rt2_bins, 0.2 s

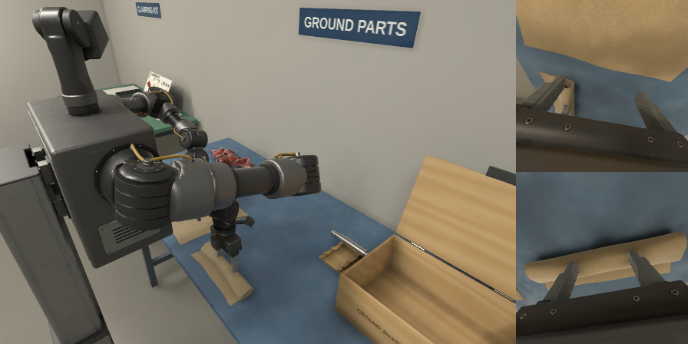R 321 -84 43, 0 0 -100, -1 -100 0, 79. L 397 132 79, 0 -43 -90, 100 -1 0, 110. Base. Camera -59 -743 803, 53 69 -49, 78 -62 -1

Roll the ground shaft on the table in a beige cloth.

0 118 128 128 128 128 128 72 128 128 128 128 128 128 0 128 128 128
